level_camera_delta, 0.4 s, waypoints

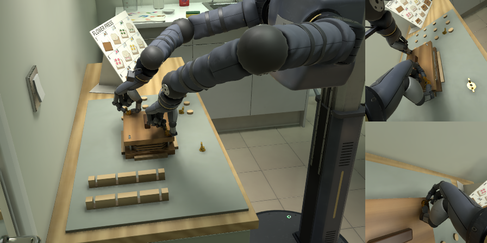R -197 562 1165, 4 100 -2, -91 5 42, 9, tips 18 30 106, 18 64 108, 7 43 74, -10 40 66, -21 39 59. L -64 561 1018, 0 100 -1, 48 -1 -88, 11, tips 21 -28 108, 18 -66 109, 6 -43 74, -10 -40 66, -21 -39 59. Base. Camera 635, -1 46 89, 100 3 0

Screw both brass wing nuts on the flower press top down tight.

R500502498504577504499t501500500i500500499m500500500r500500499l500500500 L498502498501516500489t496495497i501505497m500500499r500499499l500500500 B500500500
